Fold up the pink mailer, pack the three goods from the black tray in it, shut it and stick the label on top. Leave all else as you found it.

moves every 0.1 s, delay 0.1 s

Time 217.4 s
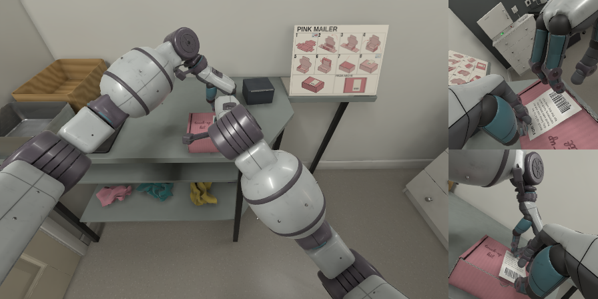C546 R504602374500590543501457590020t521538653i530578654m506578655e576638278 L501609406498600504400499495000t518449651i531438654m505435654e413583320 E500546

hold
hold
R500501501
R503499499
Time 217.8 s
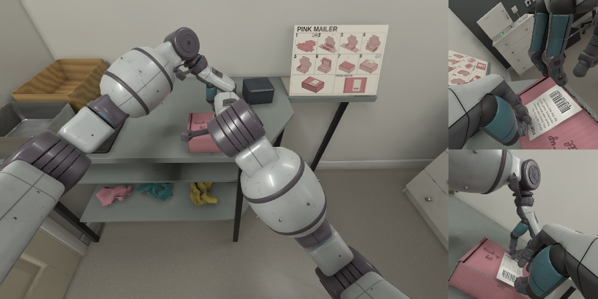C546 R504600373500591542501458591020t521538653i530578654m506578655e576638279 L501609406498600504400499495000t518449651i531438654m505436654e413583320 E500546

R521493494503499500500e521499493 L500505500
R541488490505498500500e540499485 L500503500
R553487492506498500500e549499479 L500497499
R555489497506498500500e550497476 L500491499
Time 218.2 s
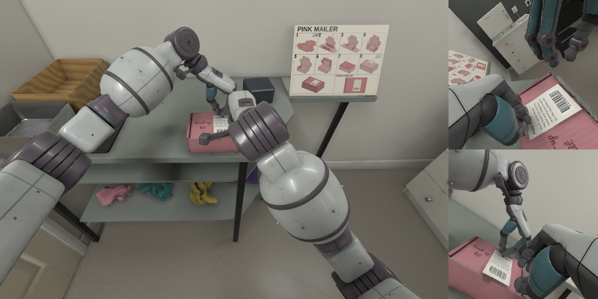C546 R519595369500588548499452588020t521538653i530578654m506578655e590638273 L501609406498600504400498496000t519449651i532435655m505436655e412583320 E500546

R554492503506498500500e551494473 L500486496
R552494506506498500500e549492472 L500486490t502488497i499507497m501504498
R545496507506498500500e542492474 L501492481t503477491i498515493m501508496e487500495
R536497506505499500500e532493478 L501497475t504472488i498519491m501510495
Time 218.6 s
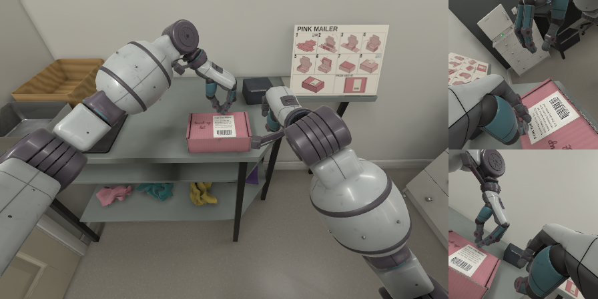C546 R540592372498583555496444583020t521538653i530578654m506578655e610634261 L501604401498600504400498495000t520446651i532436654m506437654e409582319 E500546

R520499504 L500502479t503480491i499513494m501507496
L500505487t502489495i496506497m500505497
R500501501 L500508495t500501500i496496502m500503499
L500509499t499508502i498494502m499501500
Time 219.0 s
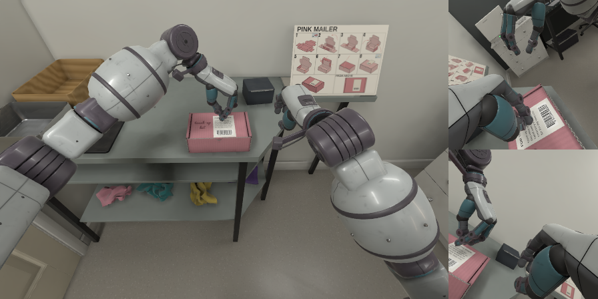C546 R546592373498582557496443582020t521538653i530578654m506578655e615633258 L501605395498600504400498495000t519440648i533439653m505436654e406584316 E500546

L500511500t500509502i500494502m500500501
L500512500t500509502m500499500
R499500500 L500511500i501495502
L500508500i501495502
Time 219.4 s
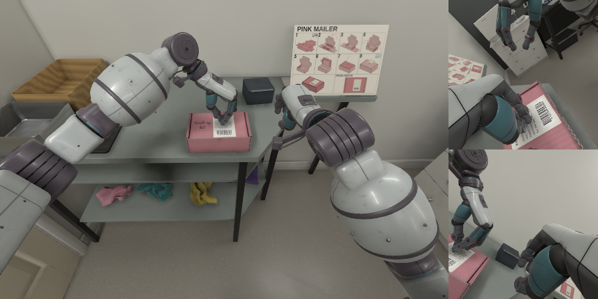C546 R546592373498582557496443582020t521538653i530578654m506578655e614633258 L501610395498600504400498496000t519445649i533436654m505436654e406586315 E500546

L500506500
Lt499503501
L500503500
L500498500t500490497i500504499m500503499
L500492500t502479491i499512495m500507497
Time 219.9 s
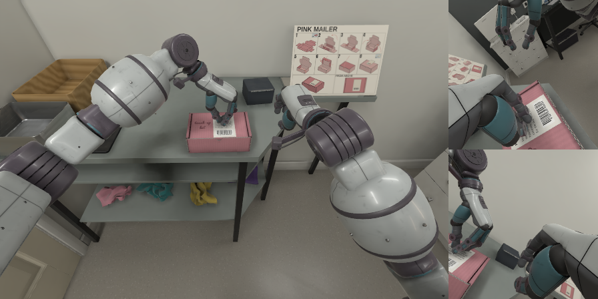C546 R546592373498582557496443582020t521538653i530578654m506578655e614633258 L501610395498600504400498495000t518449650i533436654m505435654e406586315 E500546

L500486498t503474487i498517491m501510495
L501485491t502483492i498510495m501507497
L501489485t500495498i497500500m501505498
L501496480t499504501i498494503m501502499
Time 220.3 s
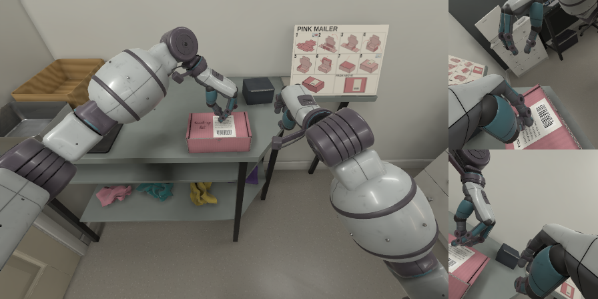C546 R546592373498582557496443582020t521538653i530578654m506578655e614633258 L502605392498600504400498496000t519438646i534445651m504436654e404585315 E500546

L500501479t498510503i499492504m501500500
L500504486t498512503i500492503
L500504495t498511503i501493503
L501507499t498511503m500500501
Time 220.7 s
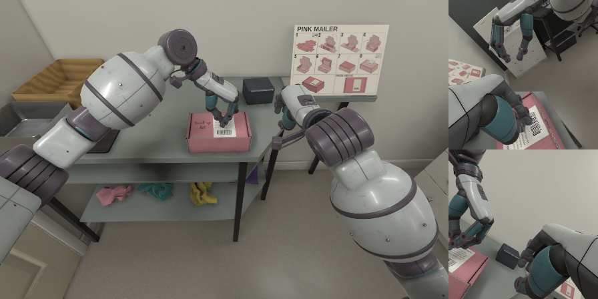C546 R546592373498582557496443582020t521538653i530578654m506578655e615633258 L502605385498600504400498495000t518441647i532440653m504435655e401587313 E500546

L501511500t498510503i502493503
L500514500i500499500
L499513500t501490497i499508496m501504497
L499509500t504477492i497516493m501508495e498501498
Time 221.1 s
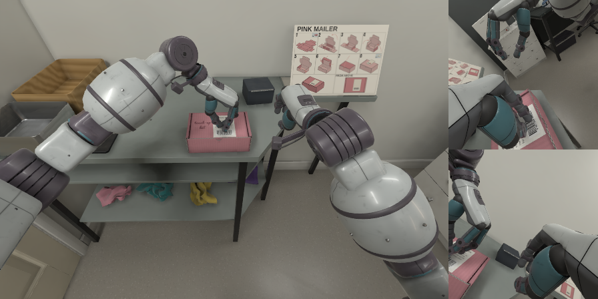C546 R546592373498582557496443582020t521538653i530578654m506578655e614633258 L502610385498600504400498496000t516450649i533434655m504435655e401590312 E500546

L500505500t505472489i497517492m501509495e498499500
Lt503482493i498509496m501507497
L499504501t502493497i497500500m501504499
Lt500502500i497494502m501501500
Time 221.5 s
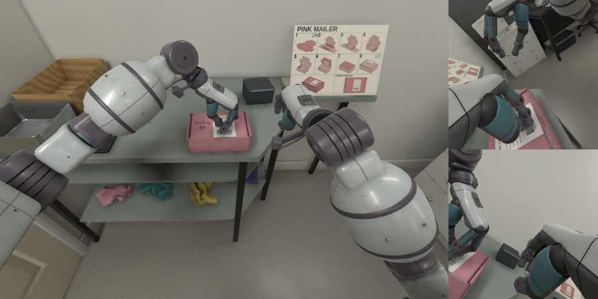C546 R546591373498582557496443582020t521538653i530578654m506578655e614633258 L502610385498600504400498495000t519439647i534445651m504436654e400589312 E500546

Lt499508502i499492503m500499501
Lt499510502i501492503m500498501
Lm500498502
Lt499509502i502493503
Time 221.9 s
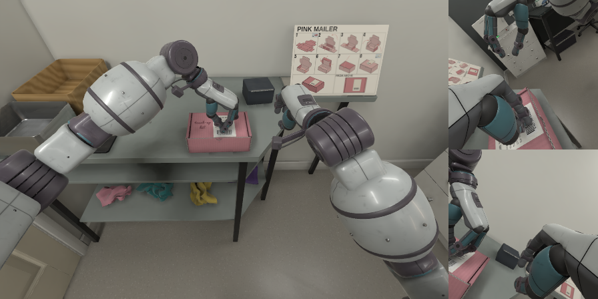C546 R546591373498582557496443582020t521538653i530578654m506578655e614633258 L502610385498600504400498496000t518442647i532441653m504436654e400589312 E500546

L500497500m499498502
L500490500t498506502
L500485501t500497500i499502499m500501499
L500484500t503483495i498511495m501506497
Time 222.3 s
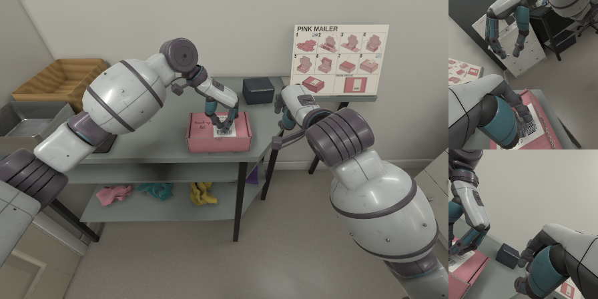C546 R546591373498582557496443582020t521538653i530578654m506578655e614633258 L502607385498600504400498495000t517450649i534434655m504434656e401587312 E500546

L500489499t502510502i498499500m501500500
Lt501510504
Lt501509503i499496502
Lt501503502
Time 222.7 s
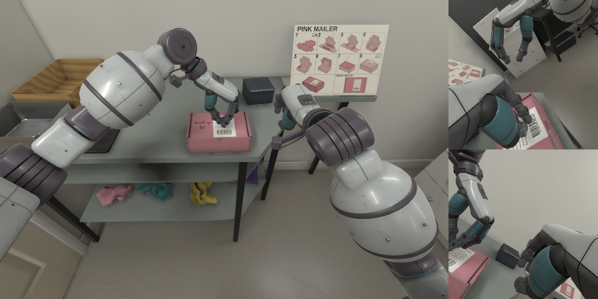C546 R546591373498582557496443582020t521538653i530578654m506578655e614633258 L502604385498600504400498496000t518455651i532435655m505435655e401586313 E500546

Rt500498500i500503500m500502500 L498497500i499494500m500493500
Rt500494500i500506500m500506500 L492483500t501504501i499491500m501490500
Rt500491500i500509500m500509500 L483469499t501507500i499485501m501488499
Rt500489500i500510500m500511500 L472467497t501510501i500488500m501489500
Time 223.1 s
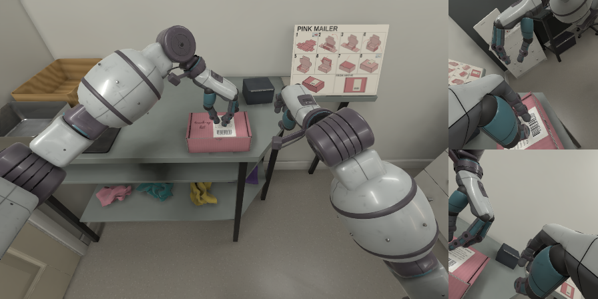C546 R546591373498582557496443582027t521534653i530582654m506582655e614633258 L499599385498600504400498495009t519457653i531428655m505427655e398583313 E500546

Rt500489500i500511500m500511500 L464474494t501511500i500490499m500489500
Rt500489500i500511500m500511500 L458481494t501511500i500491499m500489500e471489487
L456487493t501511500i499490499m500489499
L456489494t501511501i499489500m500489500
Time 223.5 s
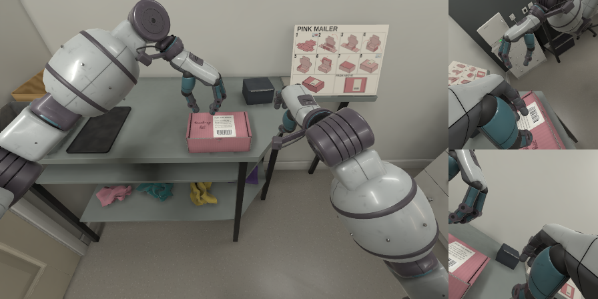C546 R546592373498582557496443582055t521521653i530595654m506596655e614633258 L483588383498600504400498495036t520470653i531414655m506413655e387579308 E500546

L456492493t501510501i499490500m500490500
L455493493i500493500
L458495494t500504500
L474497496
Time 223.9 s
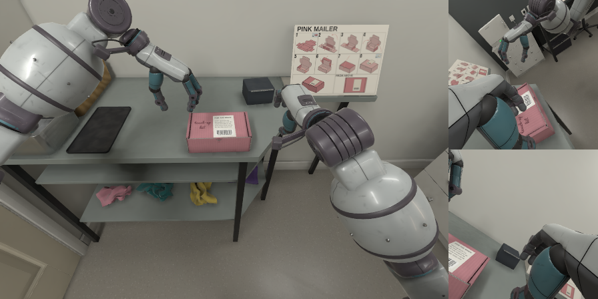C546 R546592373498582557496443582059t521518653i530597654m506598655e614633258 L464585380498600504400499495058t521481654i530402655m506402654e375577300 E500546

hold
L501501501
hold
L500500500
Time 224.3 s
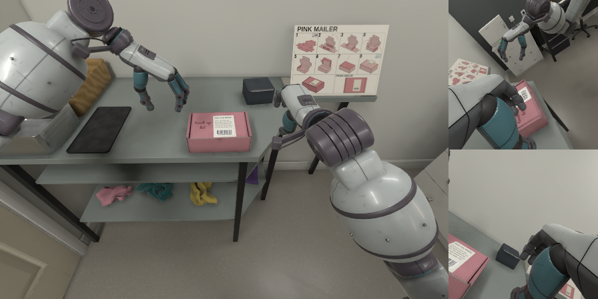C546 R546592373498582557496443582059t521518653i530597654m506598655e614633258 L459584379498600504400498496060t521482654i530402655m506402654e374577300 E500546

hold
L499500499
R499500499
hold
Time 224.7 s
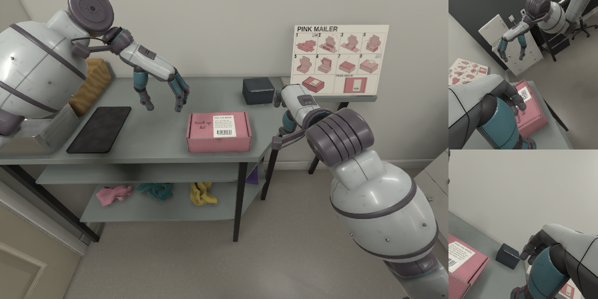C546 R546592373498582557496443582059t521518653i530597654m506598655e614633258 L459584379498600504400498496060t521482654i530402655m506402654e374577299 E500546

L500500500
hold
hold
hold
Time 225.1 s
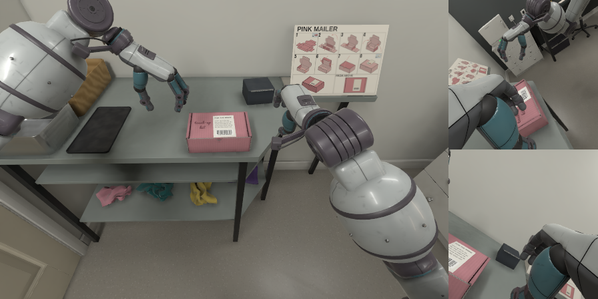C546 R545592372498582557496443582059t521518653i530597654m506598655e614634258 L459584379498600504400498496060t521482654i530402655m506402654e374577299 E500546

hold
hold
hold
hold
